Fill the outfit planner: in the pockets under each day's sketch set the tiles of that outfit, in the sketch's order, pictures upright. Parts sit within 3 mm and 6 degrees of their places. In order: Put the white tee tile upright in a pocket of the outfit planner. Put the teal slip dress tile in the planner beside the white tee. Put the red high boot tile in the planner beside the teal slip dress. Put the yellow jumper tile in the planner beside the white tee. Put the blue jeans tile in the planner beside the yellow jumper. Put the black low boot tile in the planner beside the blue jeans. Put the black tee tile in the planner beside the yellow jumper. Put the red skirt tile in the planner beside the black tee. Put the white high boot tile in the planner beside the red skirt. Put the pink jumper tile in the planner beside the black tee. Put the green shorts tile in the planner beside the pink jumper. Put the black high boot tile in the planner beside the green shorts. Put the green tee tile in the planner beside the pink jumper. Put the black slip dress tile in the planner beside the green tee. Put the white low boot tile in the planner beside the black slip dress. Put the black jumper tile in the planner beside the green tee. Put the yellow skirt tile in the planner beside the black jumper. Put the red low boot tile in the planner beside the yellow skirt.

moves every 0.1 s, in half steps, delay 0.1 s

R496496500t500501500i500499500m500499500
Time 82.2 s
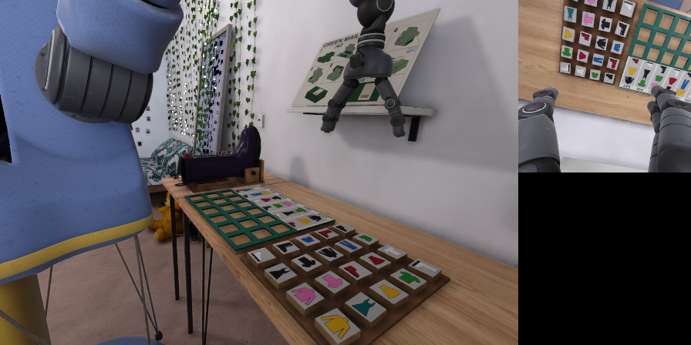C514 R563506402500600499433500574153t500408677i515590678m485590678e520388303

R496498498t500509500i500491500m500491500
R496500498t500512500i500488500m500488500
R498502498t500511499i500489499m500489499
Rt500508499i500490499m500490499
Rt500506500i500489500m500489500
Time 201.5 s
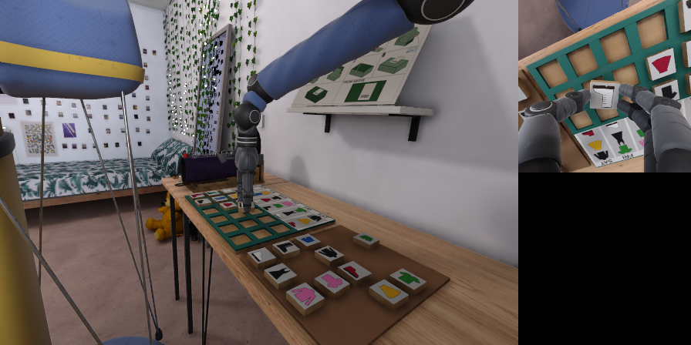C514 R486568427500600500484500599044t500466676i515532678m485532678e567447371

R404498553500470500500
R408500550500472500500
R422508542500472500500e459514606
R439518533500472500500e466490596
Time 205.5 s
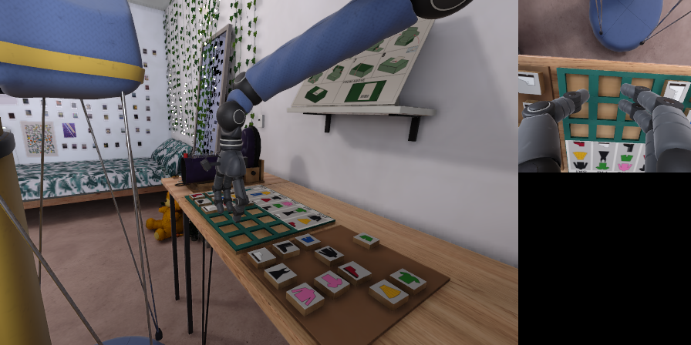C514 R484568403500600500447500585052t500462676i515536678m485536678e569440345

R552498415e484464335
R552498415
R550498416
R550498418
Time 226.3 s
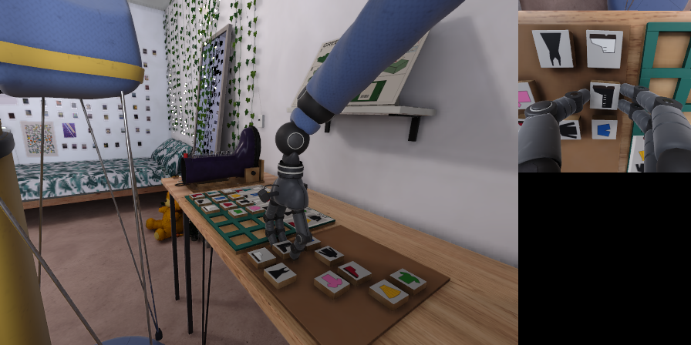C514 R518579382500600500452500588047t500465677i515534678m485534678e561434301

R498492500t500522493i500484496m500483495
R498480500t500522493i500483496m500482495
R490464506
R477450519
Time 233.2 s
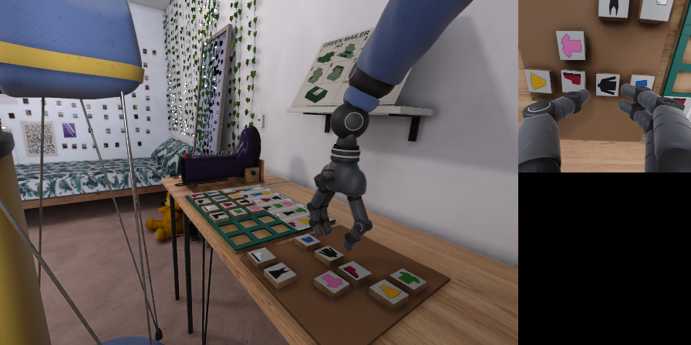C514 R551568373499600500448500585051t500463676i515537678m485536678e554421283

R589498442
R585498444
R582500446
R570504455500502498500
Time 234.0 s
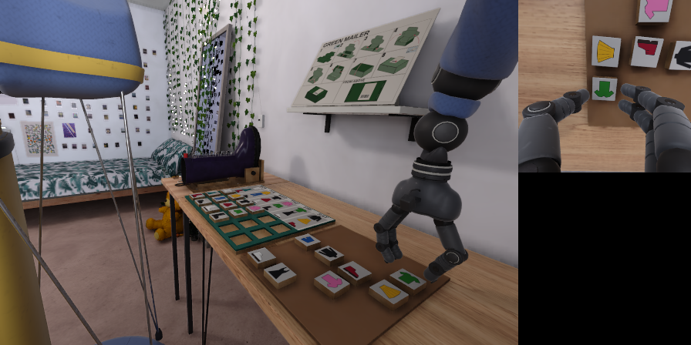C514 R579572354499600500449499586051t500462676i515537678m485536678e549419275

hold
hold
hold
hold
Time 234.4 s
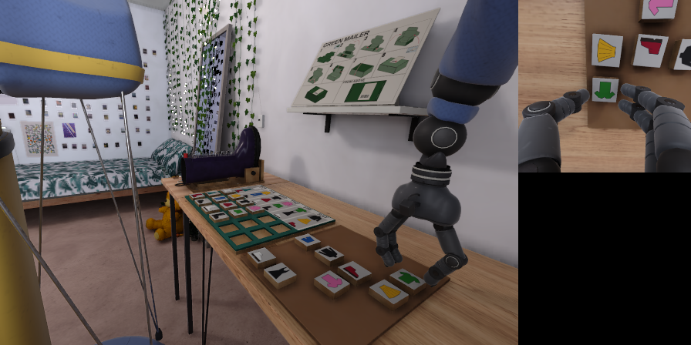C514 R579573355500600500449500586051t500462676i515537678m485536678e549419275

hold
R498496500
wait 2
R496502500
R494510500e509500514
R494518500e511502518
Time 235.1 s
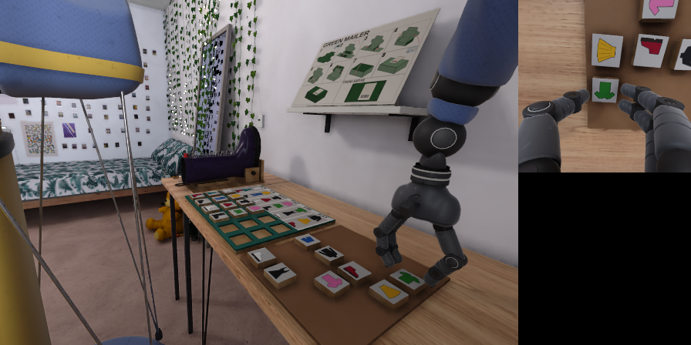C514 R579575355500600500449500586051t500462676i515537678m485536678e550419276

R498518500e507508512
R498516500
R498510500
hold
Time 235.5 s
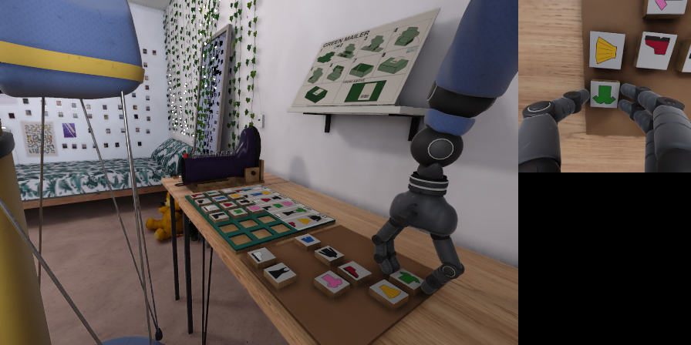C514 R579579355500600500449500586051t500462676i515537678m485536678e551420278

hold
hold
Rt500504500i500496500m500496500
R498498500
Rt500504500i500496500m500496500
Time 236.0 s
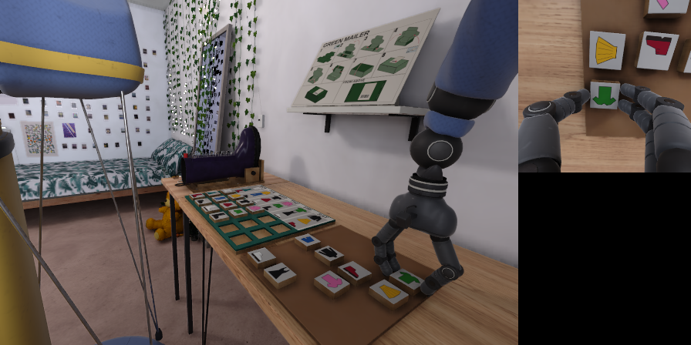C514 R579579354500600500449500586048t500464676i515534678m485534678e551421278

Ri500498500m500498500
Rt500511497i500492498m500492498
Rt500519494i500486496m500485496
R498490500t500521494i500484496m500483496
R498478500t500521494i500484496m500483496
R490462508
R477448519i500484496
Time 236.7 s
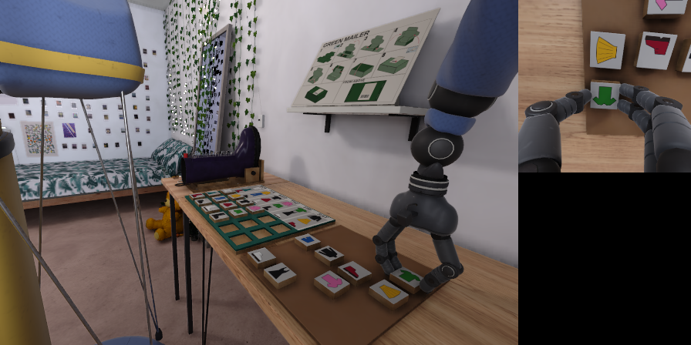C514 R579576355500600500449500586044t500467676i515533677m485533678e550419276

R458450540
R439466561
R427482576e528504545
R424492578
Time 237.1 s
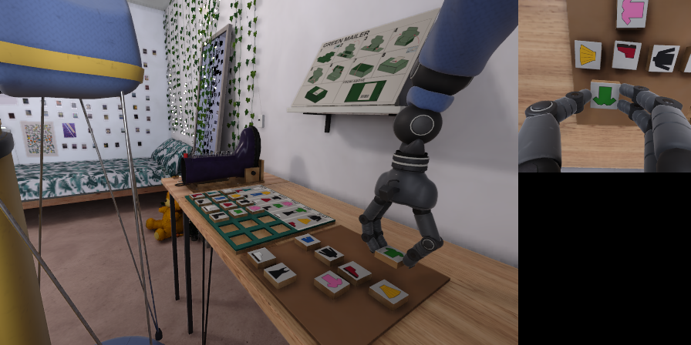C514 R569568365500600500449500586044t500467676i515533677m485533678e552419280

R422496578
R421498576500498500500
R422496578500498500500
R422496578e534516576
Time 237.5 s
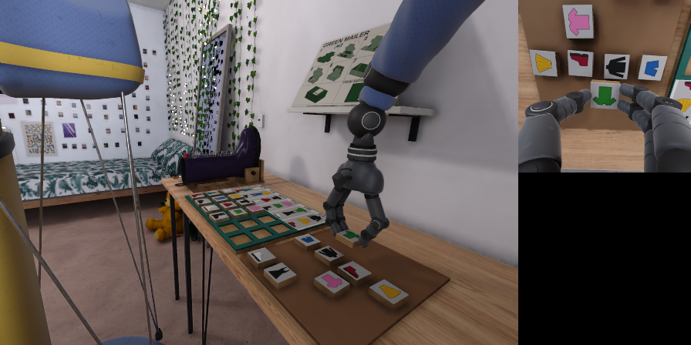C514 R553567382501600500448501586044t500467676i515533677m485533678e559423294

R424498578e532518585
R424498578500498502500e528522587
R422498578e526522591
R423496576
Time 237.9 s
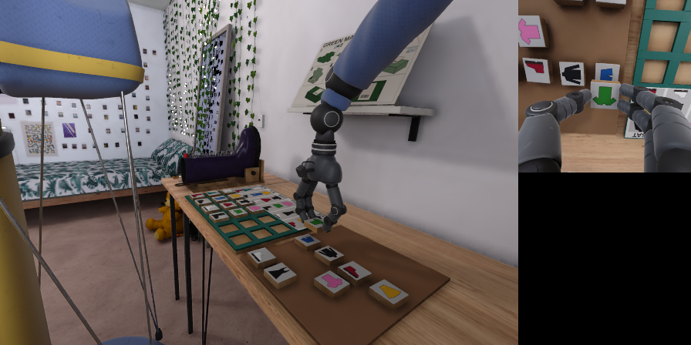C514 R536568399500600499448501585044t500467676i515533677m485533678e566427314

R423496576
R422498578
R423500574500498500500e511526606
R431502569e507520602
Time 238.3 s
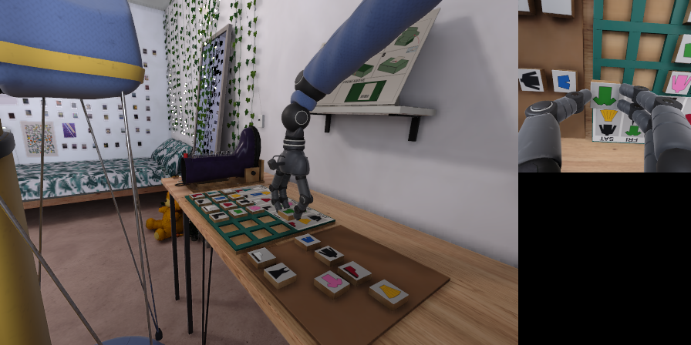C514 R520568416500600499447500585044t500467676i515533677m485533678e570433338

R443508559e502522582
R454518544
R471522525
R486520511502498500500
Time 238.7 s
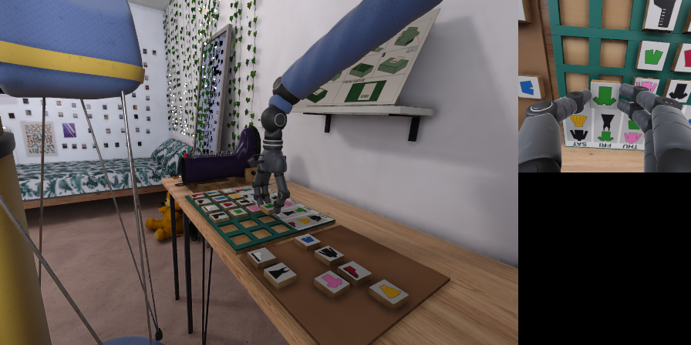C514 R509571428500600499447501585044t500467676i515533677m485533678e570439354

R496514502
hold
hold
hold
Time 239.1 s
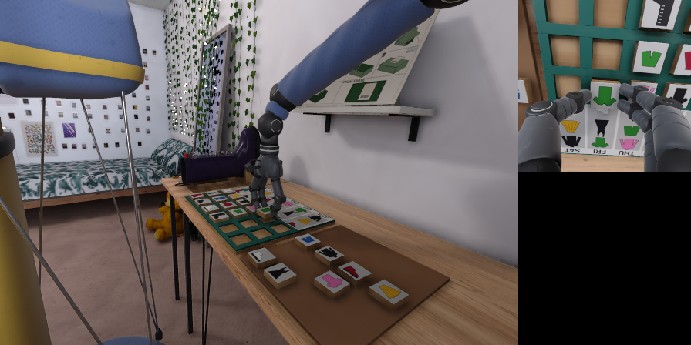C514 R508574428500600500446500584044t500467676i515533677m485533678e570440354

R498502498
R500506498
R500508498
R498508498
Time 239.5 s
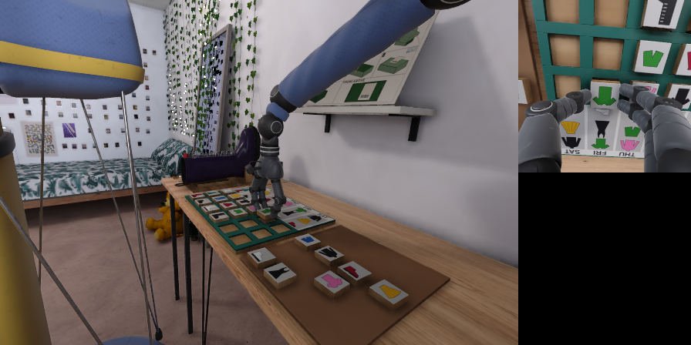C514 R509575428500600500446500584044t500467676i515533677m485533678e569441353

R496508500
R496508500
R498506500
R498504500
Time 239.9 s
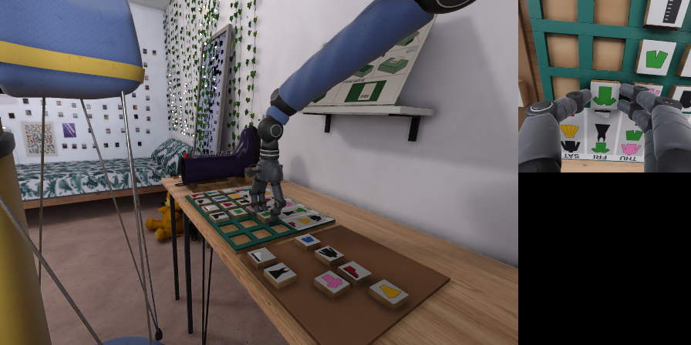C514 R508578428500600500446500584044t500467676i515533677m485533678e569443353

hold
R498498500498500500500
hold
hold
